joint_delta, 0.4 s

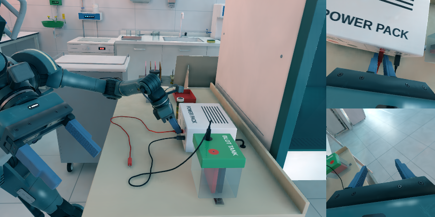R joints 119 70 -90 128 -117 90 -109, 474 -320 1107, 77 -23 -60, -29 -96 0, 79. L joints 65 34 -54 92 -138 93 53, 608 211 905, 51 10 -85, 19 -98 0, 16. Torso joints 309. Base. Camera 648 -622 1344, -11 91 -39, 99 13 4

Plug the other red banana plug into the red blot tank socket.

L500500500498500498499514 B500500500
